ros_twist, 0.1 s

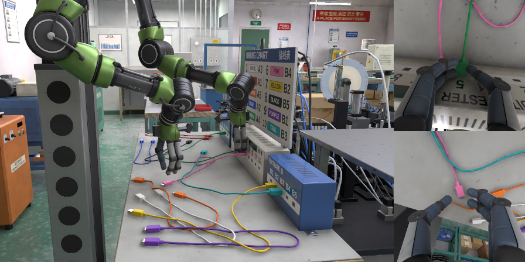R 175 -118 57, -1 0 -100, 49 -87 0, 28, tips 0 -23 145, 12 22 147, -12 22 147. L 435 50 59, 4 -7 -100, 1 100 -7, 14, tips 0 21 144, 12 -11 147, -12 -11 146. Base. Camera 146 -1083 383, 12 97 -22, 99 -12 0

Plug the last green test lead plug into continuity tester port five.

right_twist: {linear: {x: 0.000, y: 0.000, z: 0.000}, angular: {x: 0.00, y: 0.00, z: 0.00}}
right_gripper: {position: 0.028}
right_thumb: {thumb_x: 0.000, thumb_y: 0.000, thumb_z: 0.000}
right_index: {index_x: 0.000, index_y: 0.000, index_z: 0.000}
right_middle: {middle_x: 0.000, middle_y: 0.000, middle_z: 0.000}
left_twist: {linear: {x: 0.008, y: 0.001, z: 0.000}, angular: {x: 0.00, y: 0.01, z: -0.04}}
left_gripper: {position: 0.000}
left_thumb: {thumb_x: 0.000, thumb_y: 0.000, thumb_z: 0.000}
left_index: {index_x: 0.000, index_y: 0.000, index_z: 0.000}
left_middle: {middle_x: 0.000, middle_y: 0.000, middle_z: 0.000}
cmd_vel: {linear: {x: 0.000, y: 0.000}, angular: {z: 0.00}}
